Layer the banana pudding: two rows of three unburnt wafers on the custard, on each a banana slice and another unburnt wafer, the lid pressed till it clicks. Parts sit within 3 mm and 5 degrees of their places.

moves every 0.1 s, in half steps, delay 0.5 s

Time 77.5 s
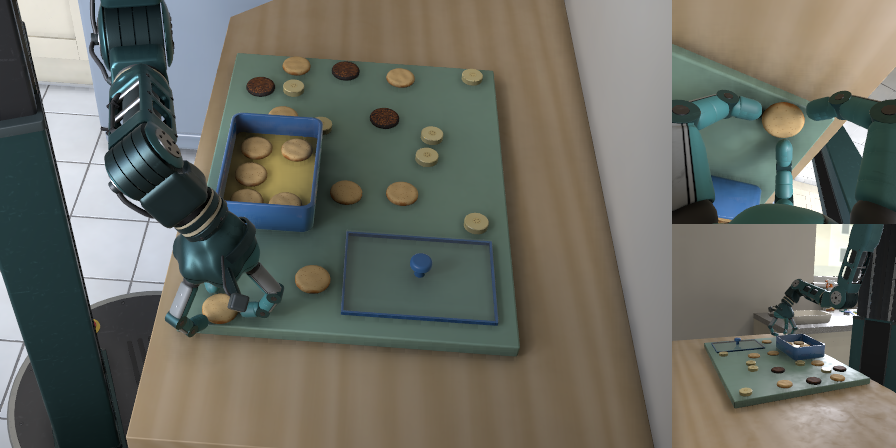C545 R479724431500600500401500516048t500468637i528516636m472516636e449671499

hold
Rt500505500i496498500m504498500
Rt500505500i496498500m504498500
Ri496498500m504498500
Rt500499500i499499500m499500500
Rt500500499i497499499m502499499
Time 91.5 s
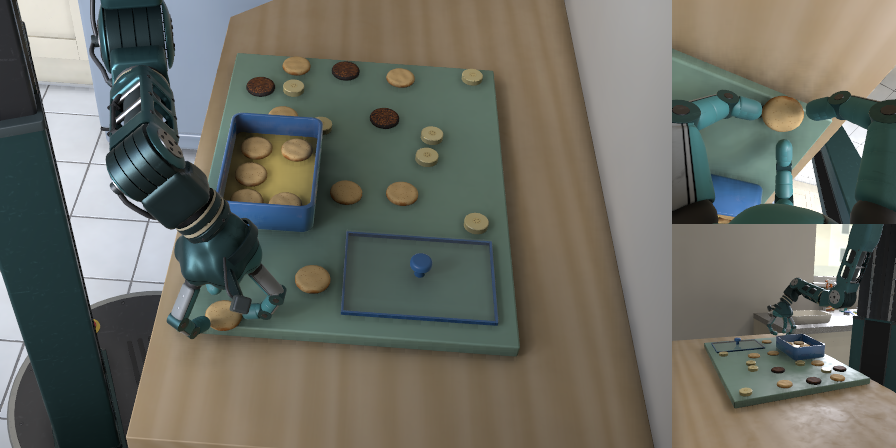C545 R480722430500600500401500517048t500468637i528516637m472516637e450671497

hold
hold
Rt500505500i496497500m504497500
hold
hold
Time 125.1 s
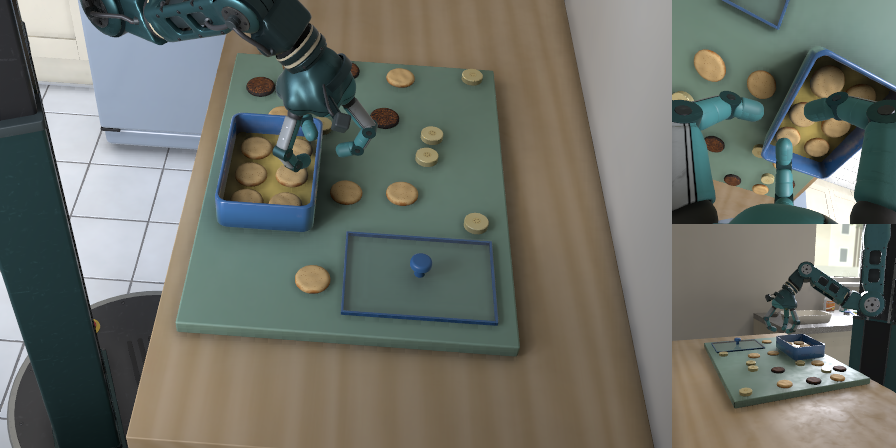C545 R509705483506600499402506516044t500470636i526515637m474515636e440674526

hold
Rt500498502i502501502m498501502
Rt500488510i512507511m488507511
Rt500469517i529517517m471517517
Rt500456514i538522514m461522514
Rt500459506i535520506m465520506
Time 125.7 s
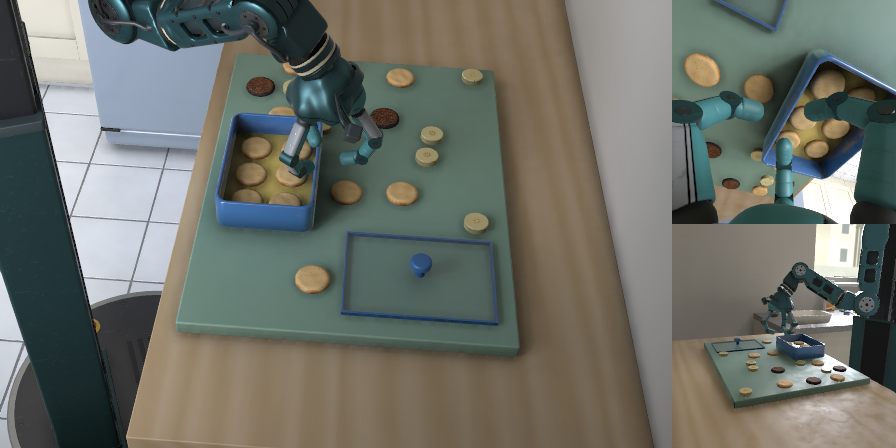C545 R509707483500600500401500517044t500470636i526515637m474515636e444674523

Rt500474499i522513499m478513499
Rm490506498
Rt500496499
Rt500499500
hold
hold
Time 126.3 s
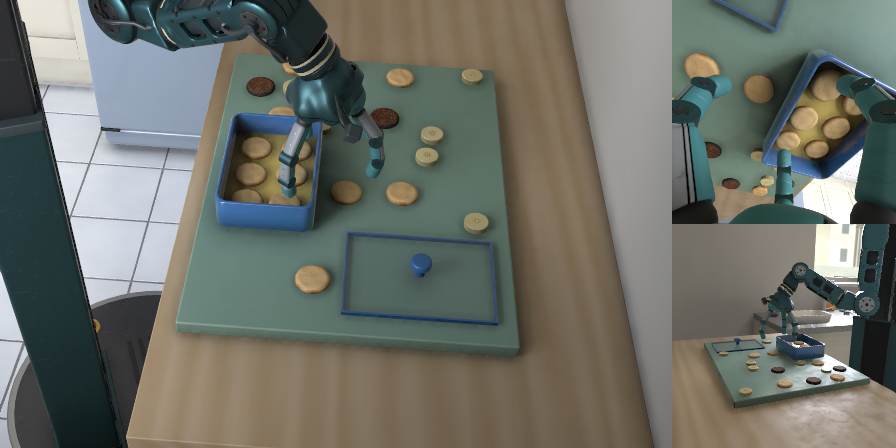C545 R509707483500600500401500516129t500427654i563536654m437536654e444674523

R498500499t500508500i495497500m505497500
R497500497t500513500i490494500m510494500
R495500493500502500500t500512500i489494500m511494500
R494498492t500509500i490494500m510494500
R492498488t500505500i490494500m510494500
R492498485t500505500i490494500m511494500
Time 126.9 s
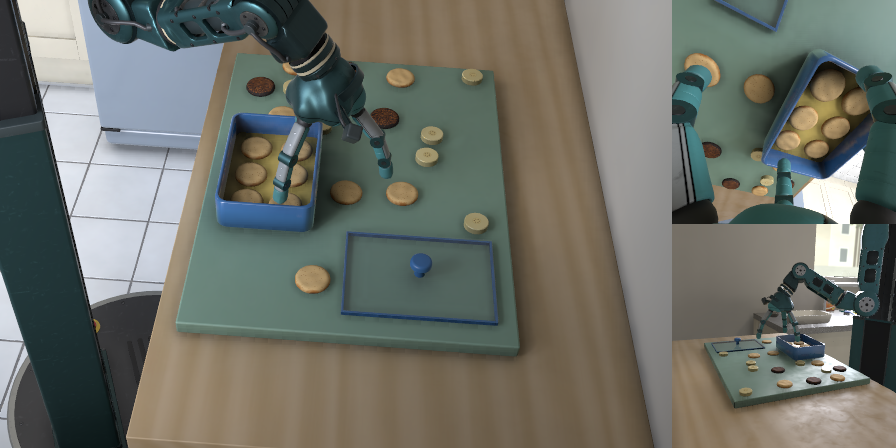C545 R509707483500600500401500516148t500416652i573542652m427542652e444674523

R489496483500502500500t500505500i490494500m510494500
R489494483t500507500i490494500m510494500
R487494481t500508500i490494500m511494500
R489494483t500508500i490494500m510494500
R489494483500502500500t500508500i490494500m510494500
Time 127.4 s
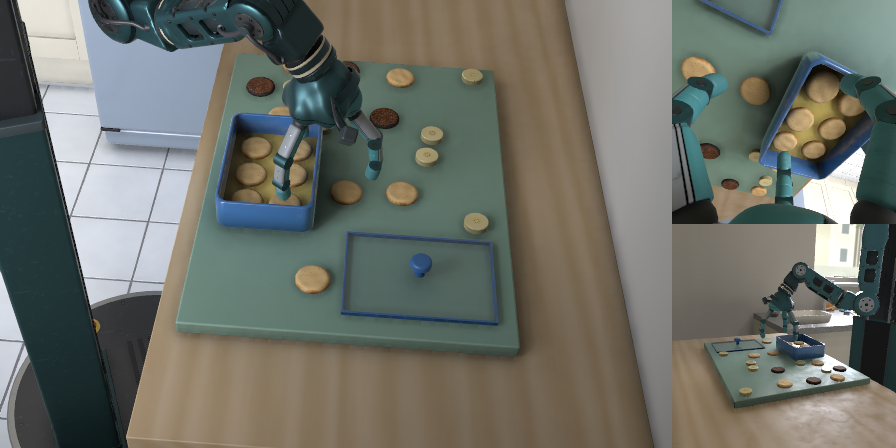C545 R508707481500600500402500517119t500431653i559534652m441534652e444674523

R489494483t500509500i490494500m510494500
R489494483t500509500i496497500m504498500
R489494483499502502500t500510500i496497500m504497500
R489494483t500512500
R487494481500502500500t500501499i496498499m504498499
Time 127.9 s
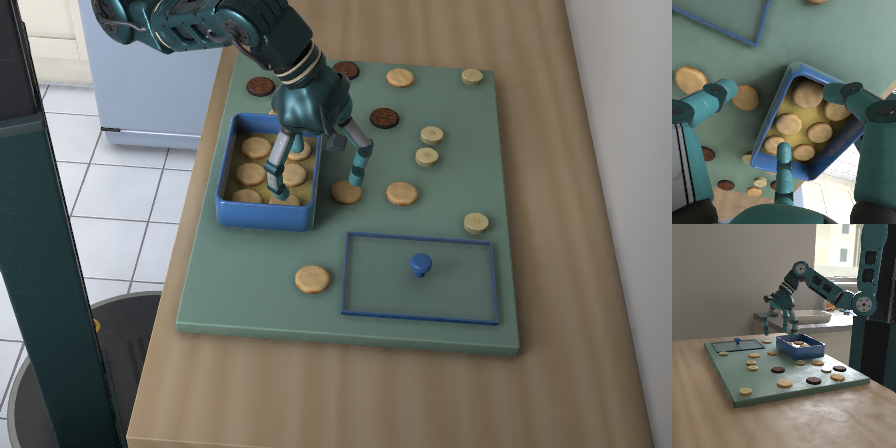C545 R505705476500600500402500518089t500441653i544525652m457525652e445674522

R489494483t500504499i491495498m509495498
R489494483500502500500t500504500i499500500m501500500
R489496483t500505500i498499500m502499500
R487496481t500501500i504502501m496502501
R487498481500502500500t500501500
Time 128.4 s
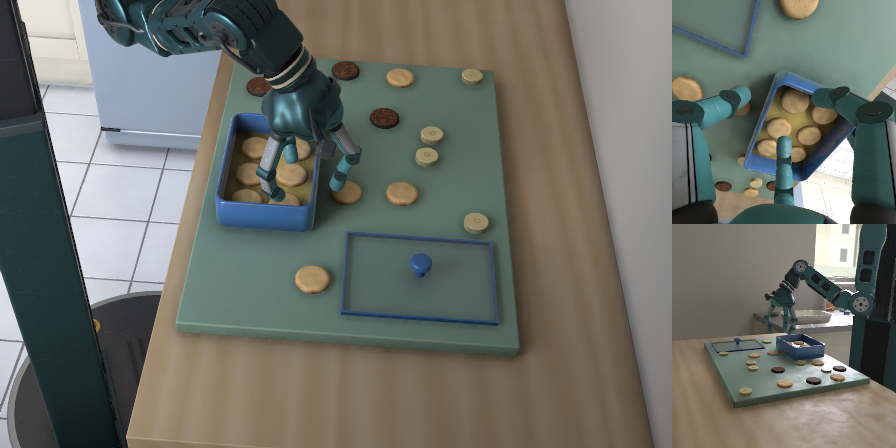C545 R502704472500600500402500520067t500455653i535520653m465520653e446674521

R487500481
R487504484
R487506484500502500500
R490510484
R492512485
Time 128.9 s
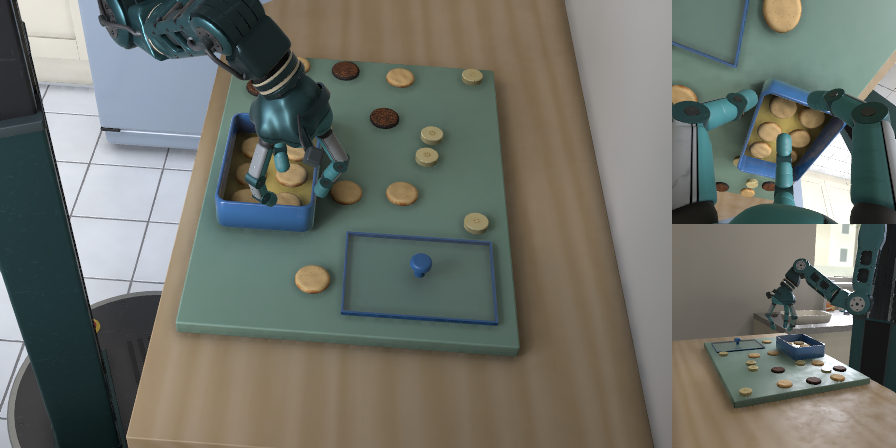C545 R499703467500600500402500521057t500461652i531518652m469518652e447674519

R493514489
R494514492
R497512497
R498510499
R500508500
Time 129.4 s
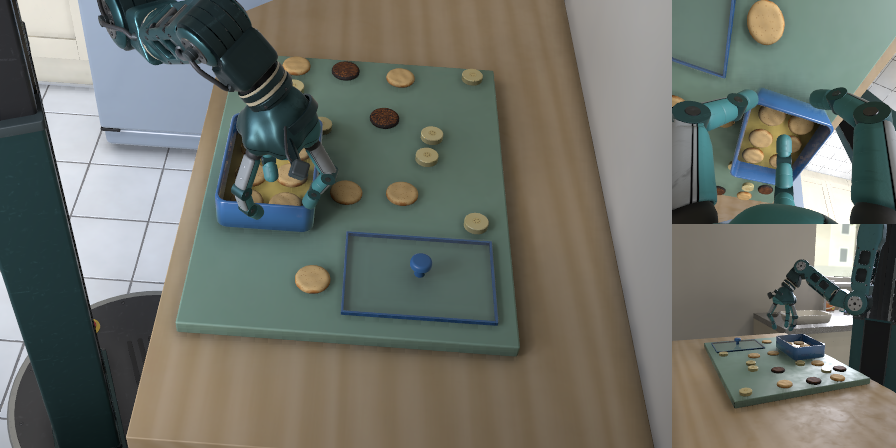C545 R495704463500600500403500523060t500461652i533519652m467519652e447674518

R500504500500502500500
R500502500
hold
hold
R500508500
